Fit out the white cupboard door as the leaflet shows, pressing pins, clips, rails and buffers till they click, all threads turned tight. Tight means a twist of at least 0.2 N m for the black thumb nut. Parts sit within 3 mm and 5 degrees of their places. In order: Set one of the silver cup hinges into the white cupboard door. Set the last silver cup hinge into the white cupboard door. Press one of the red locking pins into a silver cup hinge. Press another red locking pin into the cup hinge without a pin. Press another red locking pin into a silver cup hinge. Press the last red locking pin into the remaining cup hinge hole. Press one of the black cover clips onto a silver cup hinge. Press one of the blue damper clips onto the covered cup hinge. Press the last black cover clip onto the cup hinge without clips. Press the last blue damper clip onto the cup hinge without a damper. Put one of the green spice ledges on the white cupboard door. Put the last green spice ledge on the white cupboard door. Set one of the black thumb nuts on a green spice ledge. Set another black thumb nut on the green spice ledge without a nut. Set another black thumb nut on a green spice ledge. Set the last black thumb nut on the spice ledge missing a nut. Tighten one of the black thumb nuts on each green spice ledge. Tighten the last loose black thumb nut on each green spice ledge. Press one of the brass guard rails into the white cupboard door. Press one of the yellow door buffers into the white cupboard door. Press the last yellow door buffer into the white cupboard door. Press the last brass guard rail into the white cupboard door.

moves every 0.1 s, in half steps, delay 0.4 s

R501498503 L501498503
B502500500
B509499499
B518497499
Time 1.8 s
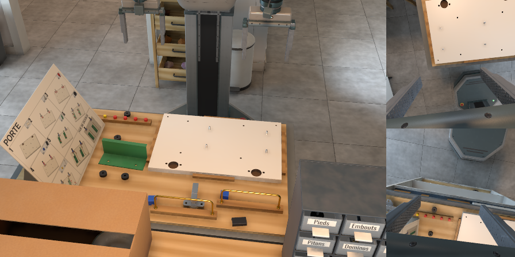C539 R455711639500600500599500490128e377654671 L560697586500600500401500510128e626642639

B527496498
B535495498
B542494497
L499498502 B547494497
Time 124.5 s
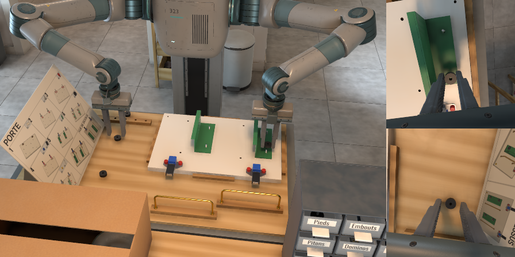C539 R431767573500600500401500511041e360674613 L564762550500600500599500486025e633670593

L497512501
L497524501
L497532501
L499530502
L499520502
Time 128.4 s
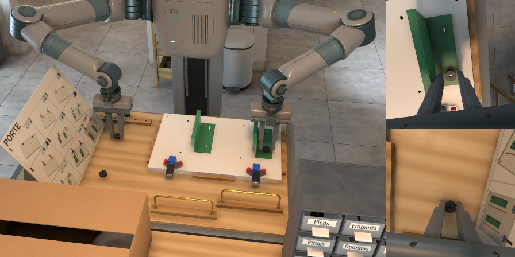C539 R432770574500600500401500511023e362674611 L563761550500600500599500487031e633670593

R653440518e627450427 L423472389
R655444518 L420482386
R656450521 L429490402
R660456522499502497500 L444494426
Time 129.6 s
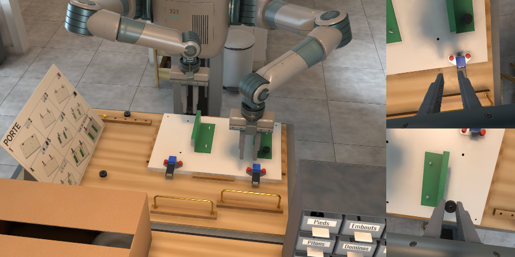C539 R503748581499600500401499513023e425657582 L544748521500600501599500487031e607664575

R503546503
R499524502
hold
hold
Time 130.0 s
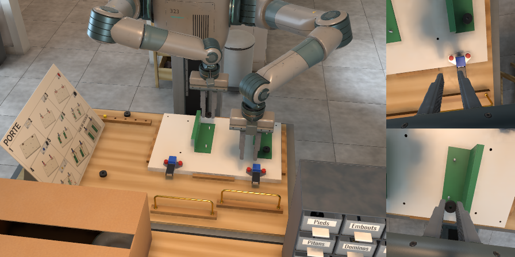C539 R515758582500600501401499514023e435664579 L544748521500600500599500486031e607664575

hold
hold
hold
R497498503
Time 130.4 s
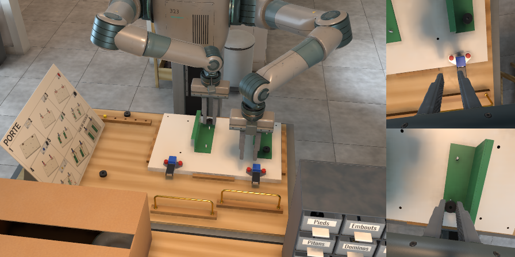C539 R515762582500600500401500514023e436666579 L544748521500600500599500487031e607664575

L497496503
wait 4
R499510502
R500524500
R499532502
R499530502
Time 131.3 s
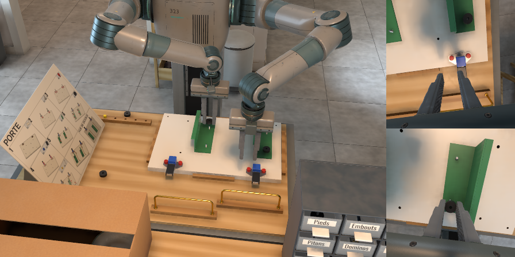C539 R515762582500600500401499514023e435666579 L543748521500600500599500487031e607664575

R499518502499500497500
hold
hold
hold
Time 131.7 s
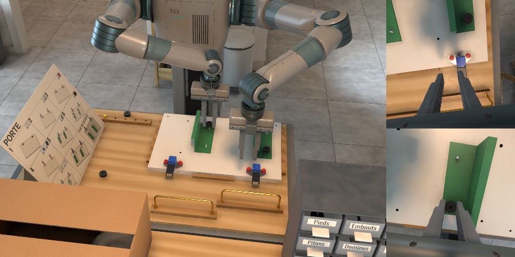C539 R515767582499600500401499514023e436668578 L543748521500600500599500487031e607664575

R497500503500500500510
R497500503500500500507
hold
R499498502
R499494502
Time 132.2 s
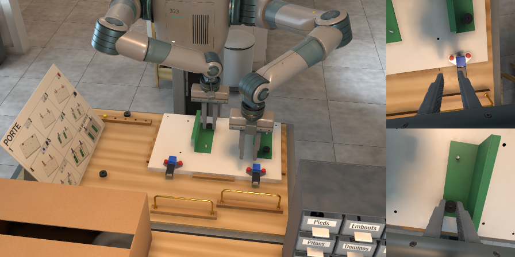C539 R515768582500600500401500514034e436669578 L544748521500600500599500487031e607664575

R499476502
R499454502
R497432501
R496420499
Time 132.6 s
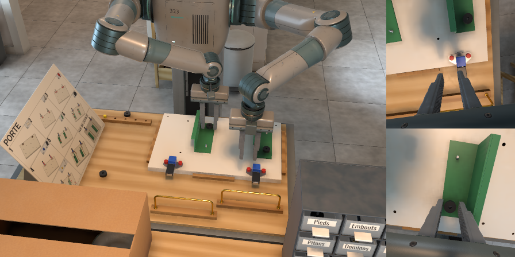C539 R515768582500600500401500514030e436669578 L543748521500600500599500487031e607664575

R483424488
R466434471500500500503
R437454445
R410468420
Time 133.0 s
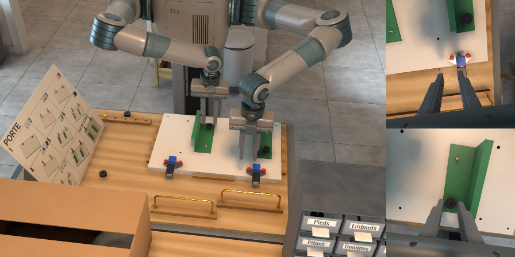C539 R515759582500600500401500514030e434664579 L543748521500600500599500487031e607664575

R390484405e399508514
R379496399500498500503e398516516 L494498504
R375506399 L479498518
R372514400 L457498537
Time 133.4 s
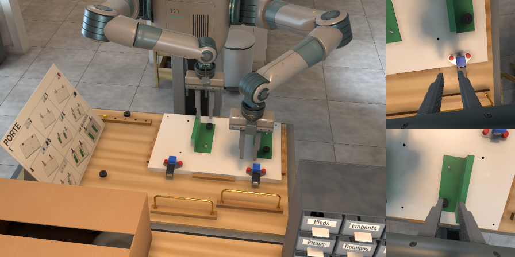C539 R507750574500600500401500514033e425660581 L544748521500600500599500487031e607664575

R369520403 L427498561e468484488
R366524406498498499504 L401500579500498500503e453480483
R365528410 L383500594e437476479
R361530413 L376502602500498500500
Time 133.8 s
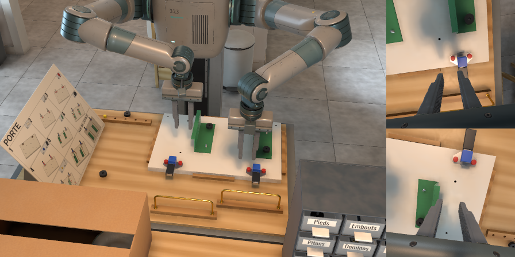C539 R487750557500600501401500513036e408663584 L541748523500600500599500487031e607663575

R361534420 L372504606
R358536427 L372504606
R355538436 L370506606
R355540447499498502500e449534524 L370506606502500501503e386484475
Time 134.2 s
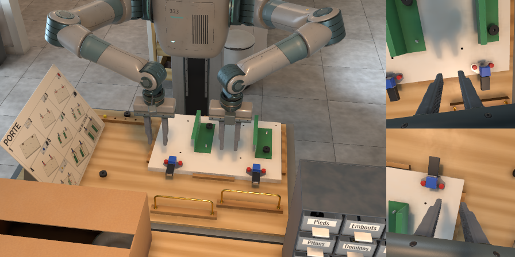C539 R465755542501600501401501512040e395669588 L524749537500600500599500487034e598659572

R365538461 L370508606
R383534476 L372508606
R414528490 L374510607499498502500
R446520497 L372512606499498502503
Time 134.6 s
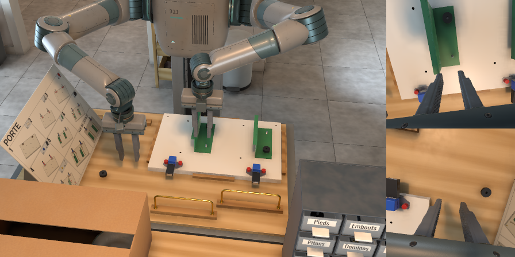C539 R441761530501600501401501512040e384676592 L502750554500600500599499488037e582656568

R474512501 L372514605
L372516605e352504508
L372518605e351506516
L374522605e351512524
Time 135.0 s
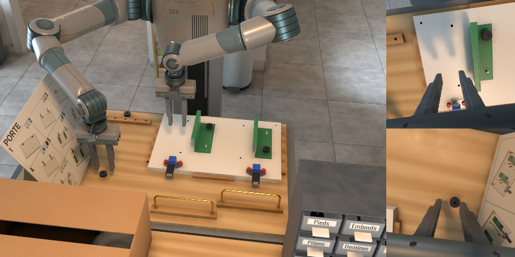C539 R425767527501600501401501511040e378679596 L481752571500600499599499488040e560653566

L377526604e352522531
L378532602e358526538
L387540593501498503500e369536539
L402546581
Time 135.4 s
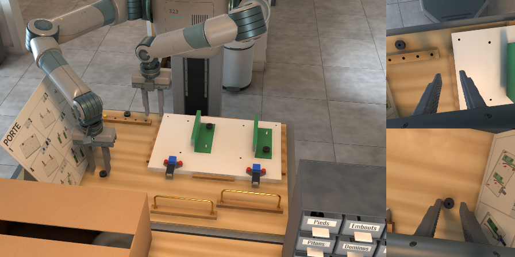C539 R423768527501600500401500511040e377680596 L460755588501600500599499489040e535653569

L432550558
L459548536
L483534517
hold
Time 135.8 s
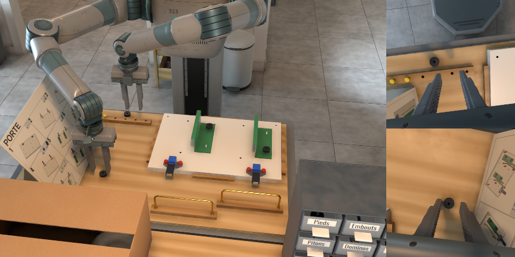C539 R423768527500600500401500511040e377680596 L440761604501600500599499489040e512658576

hold
hold
L501498503
hold
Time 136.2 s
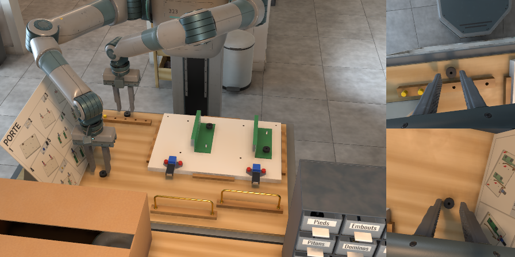C539 R423768527500600500401500511040e377680596 L435768608500600500599500490040e505663578

hold
hold
R506498502 L504498501
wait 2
L504498501
hold
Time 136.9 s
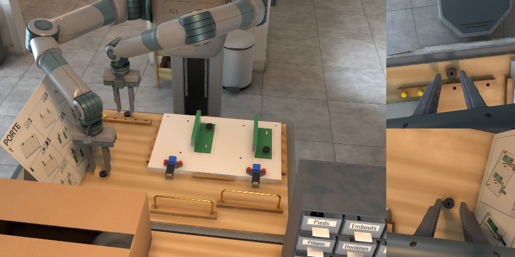C539 R423768527500600500401500511040e377680596 L435768608500600500599500489040e505663578

hold
L505510504
L507524505499500497500
L507534505
L503534503
L502522501
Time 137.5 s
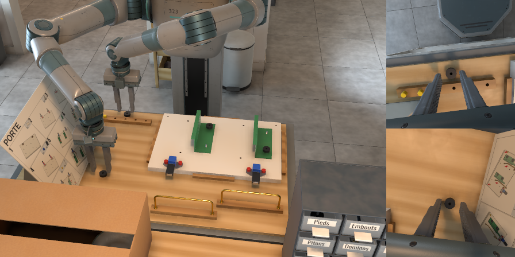C539 R424768527500600500401500511040e378680596 L435768608500600500599500489040e505663578

hold
hold
hold
hold
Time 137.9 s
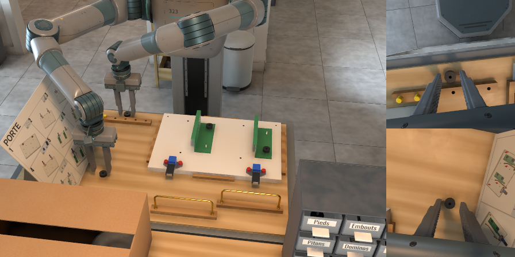C539 R424768527500600500401500511040e378680596 L436773609501600500599499489040e503666578

L501498503499500502461
hold
hold
hold
L504490501
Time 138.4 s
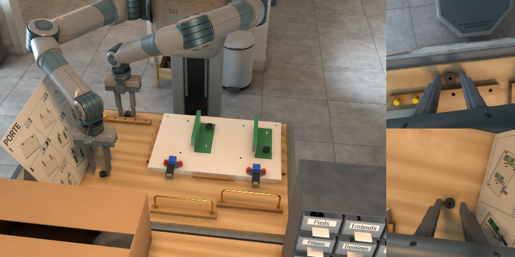C539 R424768527500600500401500511040e378680596 L436774608501600500599499489040e503666578

L506476500
L523460496
L551448489500502500500
L584440480
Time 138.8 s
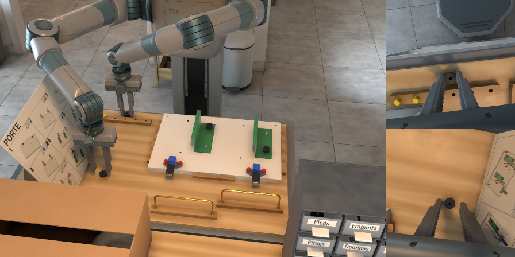C539 R424768527500600500401500511040e378680596 L436774609500600500599500490025e503666578

L618434473
L640434466
L653436464
L658442464
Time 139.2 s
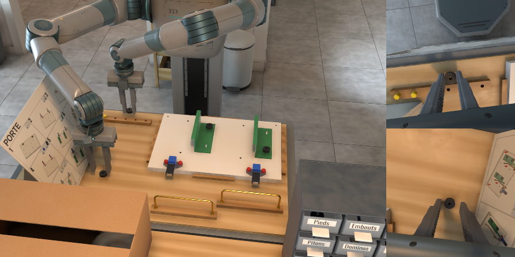C539 R424768527501600500401500511040e378680596 L442767607500600499599500489025e511660575

L662444463501502498500e672458484
L665450462e679464495
L666452460e687470507
L667458461e692482517
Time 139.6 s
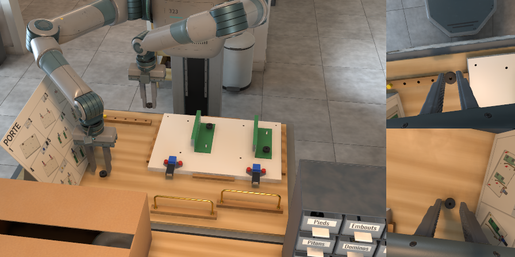C539 R424768527500600500401500511040e378680596 L465756601499600499599501489025e535650570

L667460461e696492529
L667464461e698502540
L667470461501502498500e700512554
L670476460e697524568
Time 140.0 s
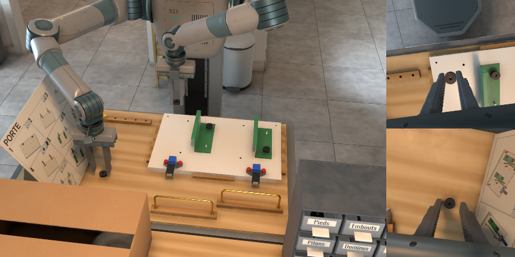C539 R424768527500600500401500511040e377680596 L492748594499600499599501488025e565644570

L670482460e695536579
L670490460e682546590
L670500460501500498500e671560598
L665516462e654572599
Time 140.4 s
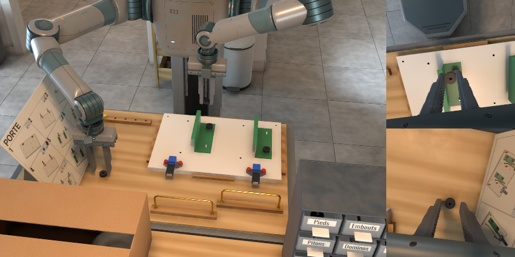C539 R424768527500600500401500511040e377680596 L519743587499600500599501487025e598645578

L656534463e635578596
L633556468499502497500e603578578
R499498502 L603576476e574576555
L568586484e544580525
